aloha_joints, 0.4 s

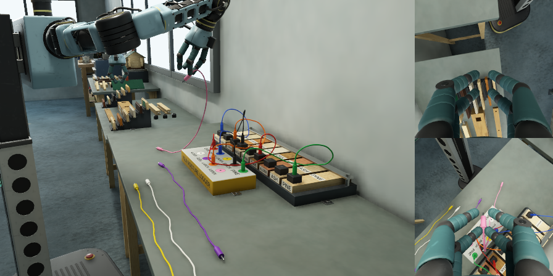R joints 98 85 -79 88 118 -116 -14, 370 -430 338, -20 41 -89, 89 45 1, 14, tips 19 -15 131, 19 15 131, -19 8 130, -19 -10 130. L joints 70 74 -64 103 91 -98 3, 444 364 228, -4 -8 -100, -91 42 0, 14, tips 19 15 131, 19 -15 131, -19 -15 131, -19 15 131. Torso joints 741. Base. Camera -216 -1377 419, 55 79 -27, 82 -57 -2
[1.226, 1.294, -1.114, 1.791, 1.593, -1.707, 0.047, 0.12, 0.019, 0.015, 0.131, 0.019, -0.015, 0.131, -0.019, -0.015, 0.131, -0.019, 0.015, 0.131, 1.702, 1.485, -1.387, 1.538, 2.052, -2.026, -0.237, 0.12, 0.019, -0.015, 0.131, 0.019, 0.015, 0.131, -0.019, 0.008, 0.130, -0.019, -0.010, 0.130, 0.741, 0.000, 0.000, 0.000]

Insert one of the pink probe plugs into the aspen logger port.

[1.232, 1.293, -1.111, 1.791, 1.596, -1.715, 0.048, 0.12, 0.019, 0.015, 0.132, 0.019, -0.015, 0.131, -0.019, -0.015, 0.131, -0.019, 0.015, 0.131, 1.724, 1.637, -1.494, 1.667, 1.667, -1.879, -0.796, 0.13, 0.019, -0.015, 0.132, 0.019, 0.015, 0.131, -0.020, -0.001, 0.126, -0.022, 0.000, 0.126, 0.738, 0.000, 0.000, 0.000]
